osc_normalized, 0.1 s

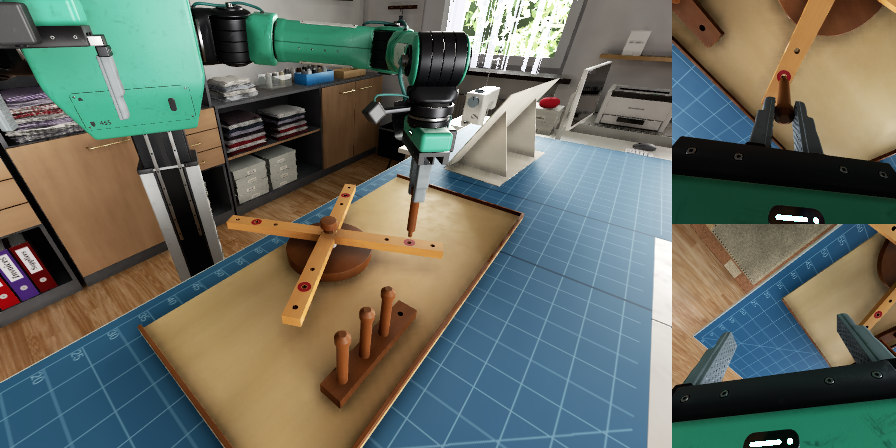R 497 -43 343, 0 0 -100, 0 100 0, 110. L 608 435 183, 0 0 -100, -93 38 0, 20. Base. Camera 1002 101 440, -76 34 -55, 41 91 0

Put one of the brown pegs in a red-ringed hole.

[0.000, 0.000, 0.000, 0.000, 0.000, 0.000, -1.00, 0.000, 0.002, -0.003, -0.002, 0.005, 0.000, 0.68, 0.000, 0.000, 0.000]
